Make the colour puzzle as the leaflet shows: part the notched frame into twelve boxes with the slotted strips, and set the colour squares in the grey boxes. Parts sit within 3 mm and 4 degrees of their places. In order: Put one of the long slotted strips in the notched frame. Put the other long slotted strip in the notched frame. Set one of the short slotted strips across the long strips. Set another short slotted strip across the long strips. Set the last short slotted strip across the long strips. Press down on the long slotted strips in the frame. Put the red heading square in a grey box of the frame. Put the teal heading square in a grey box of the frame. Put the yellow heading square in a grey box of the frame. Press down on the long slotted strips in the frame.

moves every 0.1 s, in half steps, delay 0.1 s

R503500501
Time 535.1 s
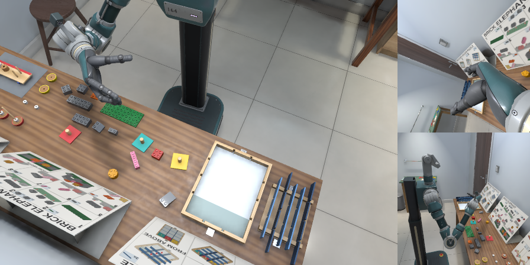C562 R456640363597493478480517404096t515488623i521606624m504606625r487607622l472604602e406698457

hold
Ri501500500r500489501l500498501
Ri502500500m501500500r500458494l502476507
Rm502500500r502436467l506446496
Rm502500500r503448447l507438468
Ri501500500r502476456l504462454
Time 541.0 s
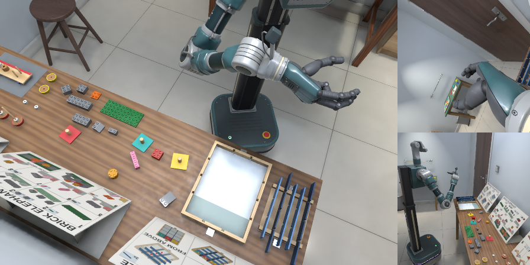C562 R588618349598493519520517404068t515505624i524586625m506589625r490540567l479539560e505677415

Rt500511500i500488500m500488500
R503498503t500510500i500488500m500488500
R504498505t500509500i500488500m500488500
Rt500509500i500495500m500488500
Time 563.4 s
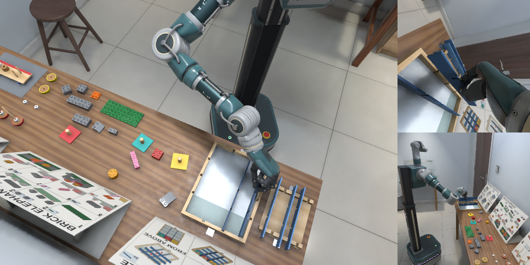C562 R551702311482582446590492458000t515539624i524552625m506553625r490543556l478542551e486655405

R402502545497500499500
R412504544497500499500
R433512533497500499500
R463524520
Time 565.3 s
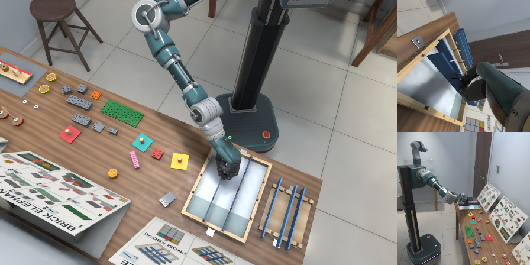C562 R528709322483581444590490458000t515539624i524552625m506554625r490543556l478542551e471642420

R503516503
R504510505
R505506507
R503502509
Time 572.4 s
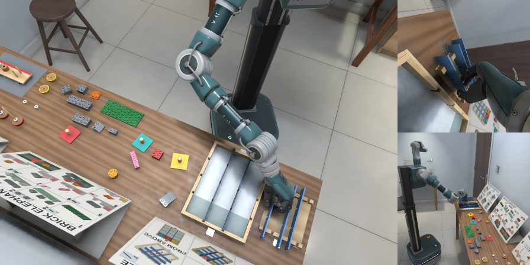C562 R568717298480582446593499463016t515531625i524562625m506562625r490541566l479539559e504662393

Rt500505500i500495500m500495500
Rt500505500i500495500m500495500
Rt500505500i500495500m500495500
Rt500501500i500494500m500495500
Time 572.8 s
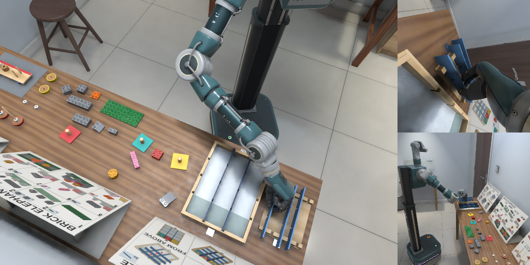C562 R568717298480582446593499463003t515538625i524556626m506556626r490541566l479539559e504662393

R501484502t500508497i499497498m500497498
R501470502t501515494i498495497m499495496r500500497l500500498
R502454499t502521492i498493496m499494496l501500497
R503452501t502518493m499493496
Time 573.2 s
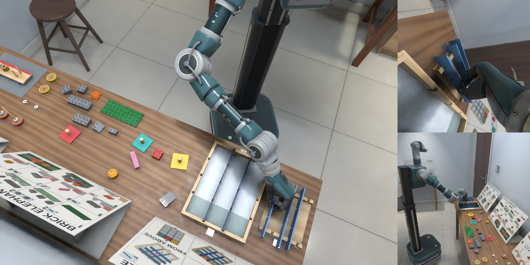C562 R568715298480582446593499463000t515539625i524555625m506554625r490541565l479539559e503661393

R503456501m500492496r500500497l501501497
R501468504i498491497
R501482502r500500497l500500498
R503492501r499500497l500500498
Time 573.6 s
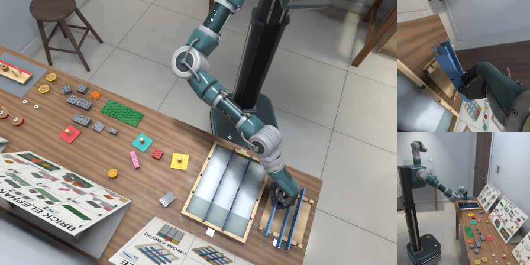C562 R568706298480582446593499463000t515541624i524555625m507554625r491540561l479540555e501659392

hold
Rr500501497l500501498
R501498502501502502500
R494496502503508501500
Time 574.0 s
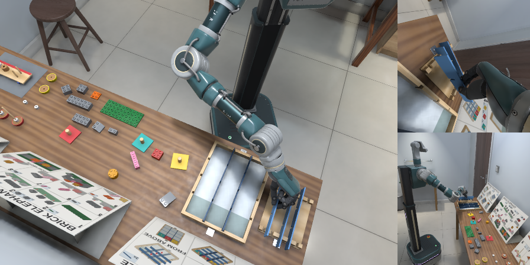C562 R568706298480582446593499463000t515540624i524554626m507554625r490540559l479540553e501658392

R487492500503516503500r499501499l500501499
R478490499503524503500
R473488497506530504500
R469488497506534504500r500501499
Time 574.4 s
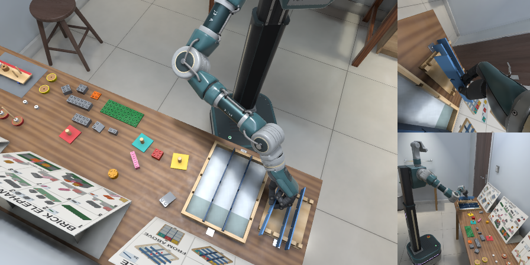C562 R565705298473583450589501454000t515540624i524554626m507554625r490542557l478541552e501659392

R466488495506536504500
R463490497504538505500
R461492498504540505500
R461494498503540503500
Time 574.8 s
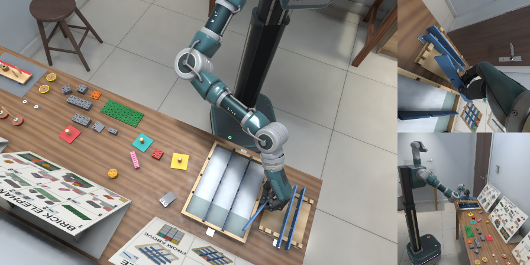C562 R557702297460584462574505433000t515540624i524554626m507554625r490542556l478541551e504661392

R463494497501538504500
R464496496501538504500
R463496499501540502500
R463496499499540503500
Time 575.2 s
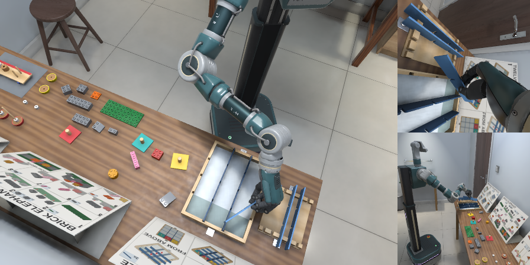C562 R549702297451584475556508418000t515540624i524554626m507554625r490542556l478541551e507662391

R464498501497538503500
R467498502497538503500
R467500502497538503500
R468498501497538503500
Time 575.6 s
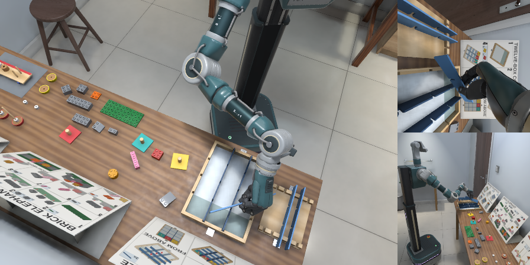C562 R541701297445583488531507405000t515540624i524554626m507554625r490542556l478541551e510664390

R469498503497538503500
R474498503495538504500
R474500503495538504500e520496486
R475500503493538505500
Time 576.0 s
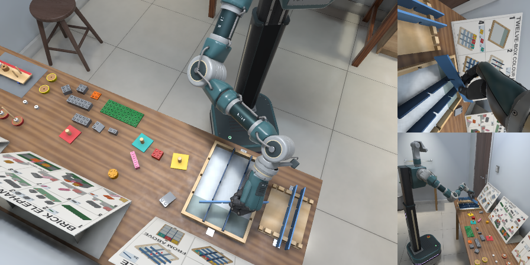C562 R534702297443582504501505400000t515540624i524554626m507554625r490542556l478541551e514664389

R476498505493538505500
R481498505493534505500
R484500504493530505500t503517494i498491496
R488508502495522504500
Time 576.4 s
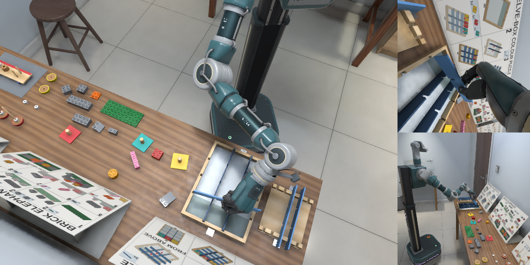C562 R529702298443581514477501403000t515540624i524554626m507554625r490542556l478541551e519664386

R493514503497514503500
R497516503499508503500
R501512504
R503510503
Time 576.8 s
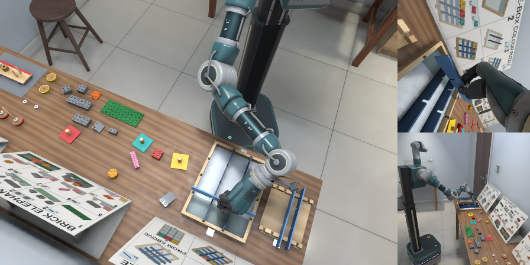C562 R526704299444580520463497407000t516540625i524554625m507554625r490542556l478541551e522664385

R501506502
R501504502
R501502502
hold
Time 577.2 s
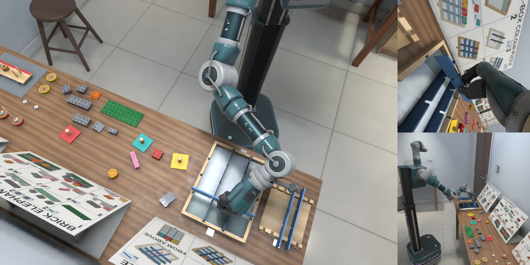C562 R526706299444580520463497407000t516540625i524554625m507554625r490542556l478541551e522665385

R503500501
hold
hold
R501498504
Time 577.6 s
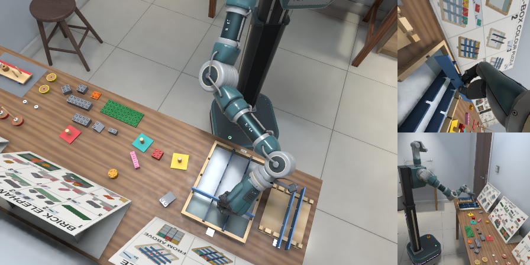C562 R527706298444580520463497407000t516540625i524554625m507554625r490542556l478541551e523665385

hold
R501500502
R501508502
R503516501501500502500
R503520503500500504500
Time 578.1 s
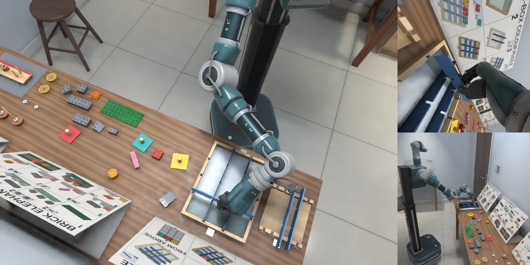C562 R526707298444580520463497407000t516540625i524554625m507554625r490542556l478541551e523665385

R503516503
R501512504
R503510501
R506506500
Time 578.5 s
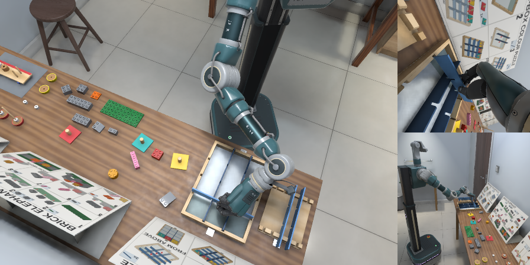C562 R527710299442579520463496407000t516540625i524554625m507554625r490542556l478541551e524666385

R508502499
R506500500
R503502501499502498500
R503504503499500496500
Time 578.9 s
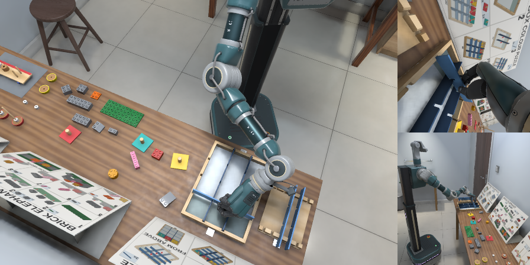C562 R527712298442579520463496407000t516540625i524554625m507554625r490542556l478541551e525666385

R501506504498500494500
R501508504
R499506503497500497500
R499504503
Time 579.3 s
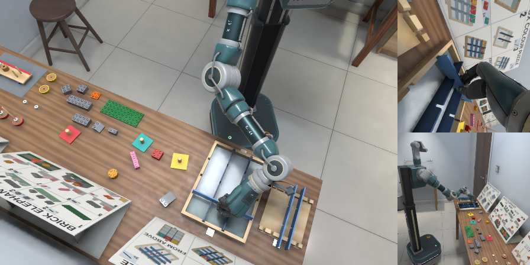C562 R527713298445581520462497407000t516540625i524555625m507554625r490542556l478541551e525666386

hold
hold
hold
R500508500502500499500
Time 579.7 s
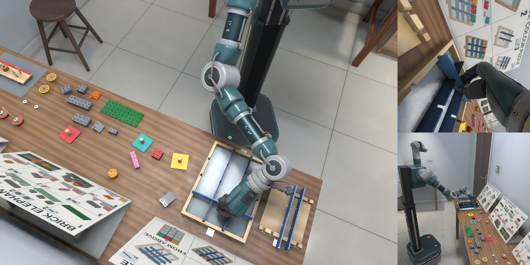C562 R527714298445582519462496407000t516540625i524554625m507554625r490542556l478541551e524667386

R498518501504500499500
R500518500504500499500
R501510502
R501504502
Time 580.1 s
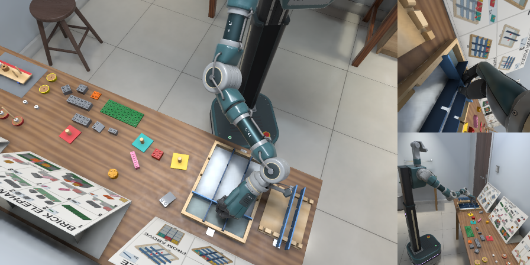C562 R527717298446582520462498407000t516540625i524554625m507554625r490542556l478541551e526667386

R501504502t503513495i498494497m499494497
R501504502t501504498i499498499m500498499
Rt500499500i500501500m500501500
Rt500499500i501502500m500502500
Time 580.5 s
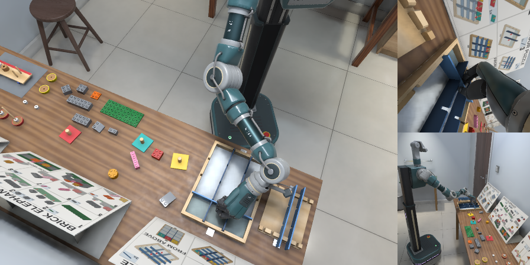C562 R527718298446582520462498407000t515539624i524555625m507554625r490542556l478541551e526666386

Rt500499500i501502500m500502500
Rt500498500i500503500m500503500
Rt500494500i500506500m500505500r500499501l500499501
Ri499507500r500497503l500499504
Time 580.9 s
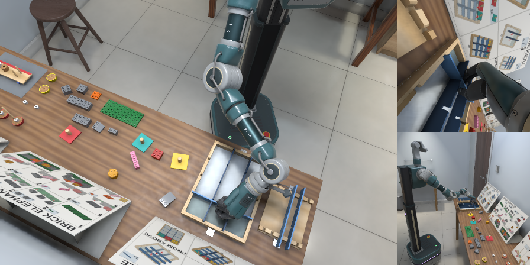C562 R527718298446582520462498407004t515538625i525557625m507557625r490542556l478541551e526667386

Ri500504500r500498506l500499503
Ri500501500m499501500l501499506
Ri500499500r500500503
Rr500500502l501499504
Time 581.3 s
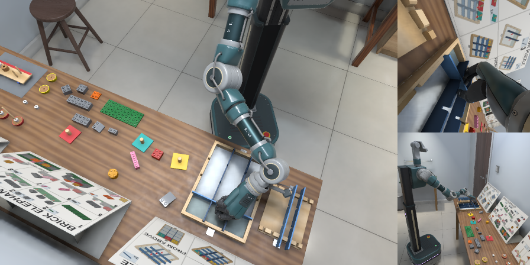C562 R527718298446582520462498407014t515532625i524562625m507561625r490540562l478540556e526667386

Rr500500502
Rr500500502
Rr500500502
R501494502r500500502
R501476502
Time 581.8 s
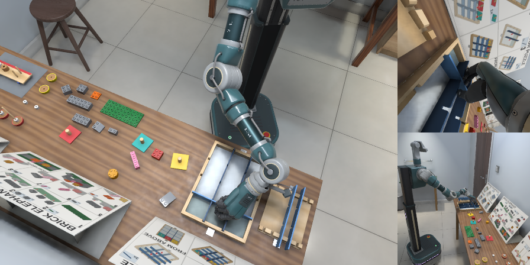C562 R527718298446582520462498407014t515532625i524562625m506561625r490540565l479539559e526667386

R503454503500498500500m500501500
R516440503500490500500
R531440503500482500500e480490497
R546458504500472500500
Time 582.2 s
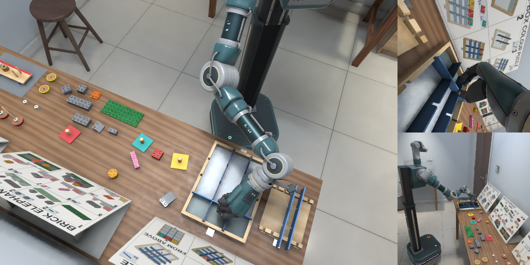C562 R528711298446582519465498406015t515532625i524562625m506562625r490540566l479539559e523666386

R553480504501464502500
R560496506500460500500
R559496504500460500500
R560496506500460500500
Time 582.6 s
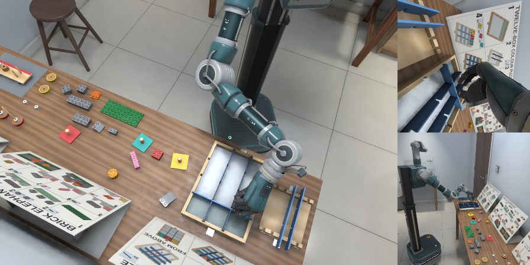C562 R539705298442582503491498400015t515532625i524562625m506562625r490540566l479539559e520666388

R560496506502460499500
R559496504499460498500
R559496504499460498500
R559496504499460498500
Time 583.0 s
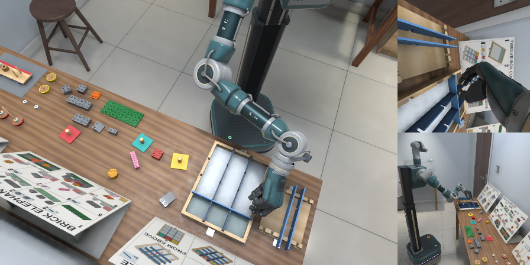C562 R551705298444582487520498402015t515532625i524562625m506562625r490540566l479539559e518667389

R559496504500460500500
R557498504500462500500e490492495
R557496504499462498500
R557496504501460497500
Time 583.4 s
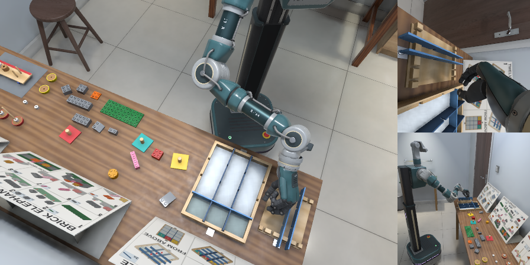C562 R563704298449581472546499411015t515532625i524562625m506562625r490540566l479539559e517667390

R557498504502460499500
R555498503500460500500
R556498502499460498500
R555498503499460498500
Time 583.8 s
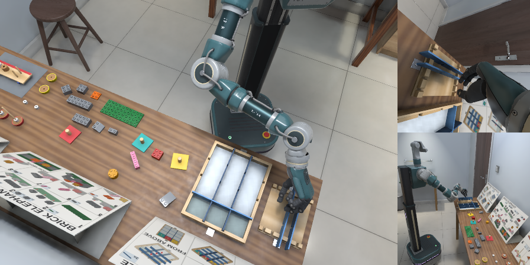C562 R574704297457582461566499425015t515532625i524562625m506562625r490540566l479539559e516665388

R555498503499462498500
R550500503501464497500
R546498502501468497500
R533500503500476500500
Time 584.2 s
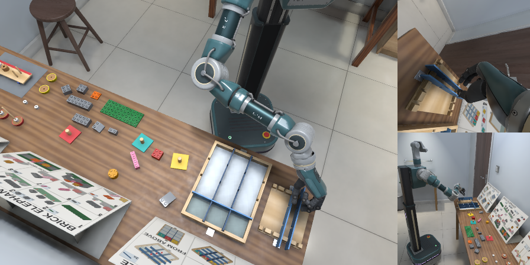C562 R586704297472582451586498448015t515532625i524562625m506562625r490540566l479539559e516662386

R524498502500484500500
R513498501500490500500
R507498502
R503500503500498500500
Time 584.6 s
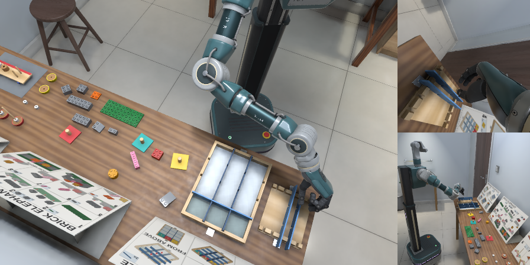C562 R590704297477582448591499458015t515532625i524562625m506562625r490540566l479539559e516660383

hold
hold
hold
R493514486
R485530471
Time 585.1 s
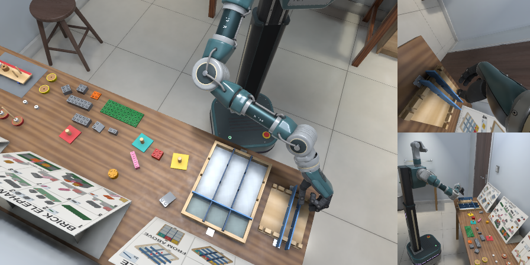C562 R591704297478582448591498458015t515532625i524562625m506562625r490540566l479539559e516660383

R484544468
R488546473
R493542486
R498532494
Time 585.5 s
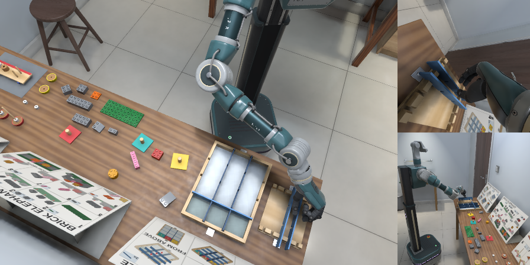C562 R587713290477582448591499458015t515532625i524562625m506562625r490540566l479539559e519660382

R500520500
R500510500
R501504502
hold
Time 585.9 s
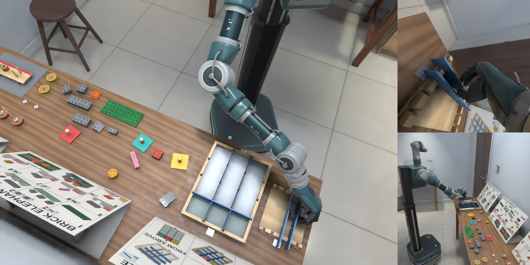C562 R587717289478582448591498458015t515532625i524562625m506562625r490540566l479539559e521661383

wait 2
Rt501506500i500496501m500495500
hold
Rt501506500i500495500m500495500
Rt500505500i500493500m500495500
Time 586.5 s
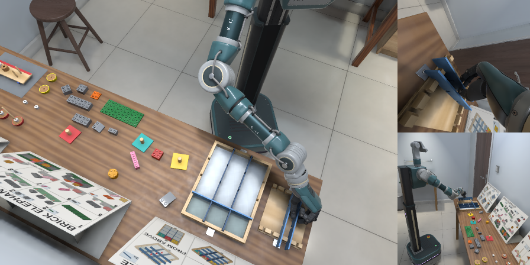C562 R587717289477582448591499458008t515536625i524559626m506558625r490540566l479539559e521662383

Rt500505500i500494500m500495500
Rt500500499i500494500m500499500
Rt501508497i499497498m500498498r500500499
Rt501515494i498495497m500495497r500500497l500500498
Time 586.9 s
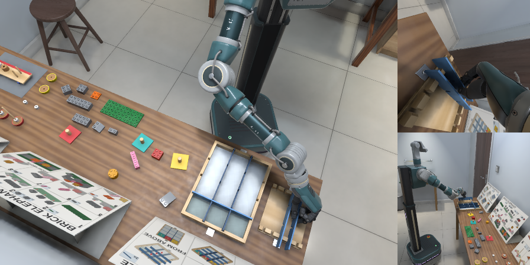C562 R587717290478582448591498458002t515538625i525554627m506555626r490540566l479539559e521662383

Rt502520492i497494496m499493496
Rt502518493i498493496r500500497l501500497
R503490501i498492497r500500497
R503476501m500492496l501501497
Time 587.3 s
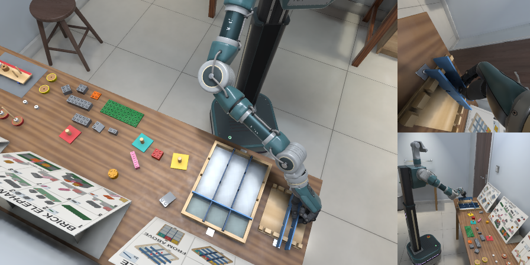C562 R587717290477582448591498458000t515541624i524554625m506555625r490540563l479539557e521662383

R503458501r500500497
R503448501
R501450502r500501497l500500498
R501460502
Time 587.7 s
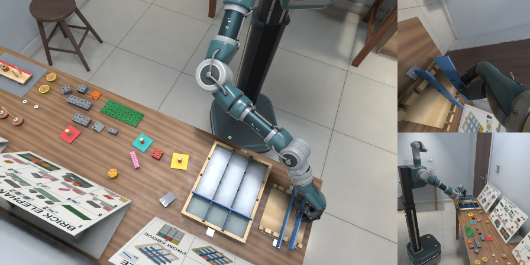C562 R587710289478582448591498458000t515541624i524554626m506555625r490540560l479540554e519660382

R501474502
Rr500501498l500501498
R501498504
hold
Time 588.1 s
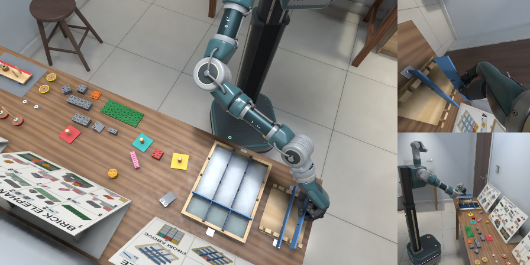C562 R587705289478582448591498458000t515541624i524554626m506555625r490541557l479541551e517658381

Rr499502499l500501499
R497496503500504500500
R488490507501510502500
R476484511501520504500e491498505
R469478514501528504500
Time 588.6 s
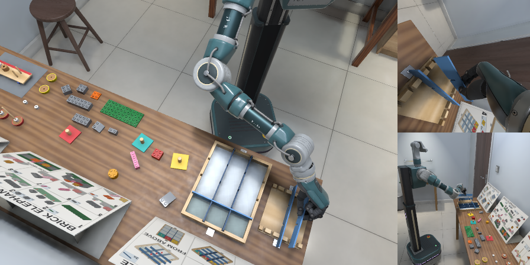C562 R585704290476582449590499456000t515541624i524554626m506555625r490543556l478542551e517658381

R463478516500532504500
R459482517500536504500
R457486516500538504500
R457488516500538504500
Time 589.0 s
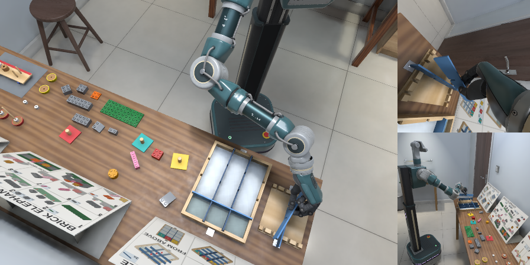C562 R577700293463582456578501437000t515541624i524554626m506555625r490543556l478542551e515659384

R458492518500538506500
R458496518498538507500
R458500518498538505500
R458502518497538503500
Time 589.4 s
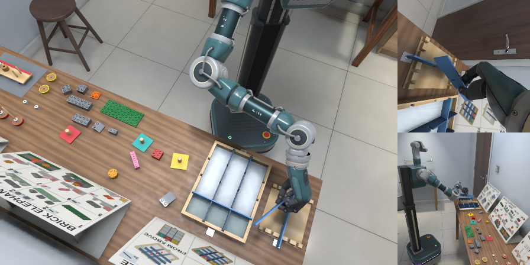C562 R568699297450580467558503419000t515541624i524554626m506555625r490543556l478542551e515662386

R458500520497538503500
R459502522497538503500
R459504522495538504500
R458504520494538502500e503506503
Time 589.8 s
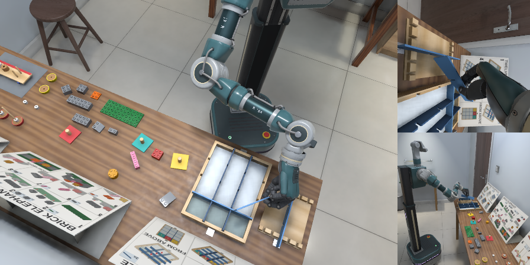C562 R559699300443579479537502407000t515541624i524554626m506555625r490543556l478542551e516664388

R459504522494538502500
R457504522494538502500
R459504522494538502500
R459504522494538500500
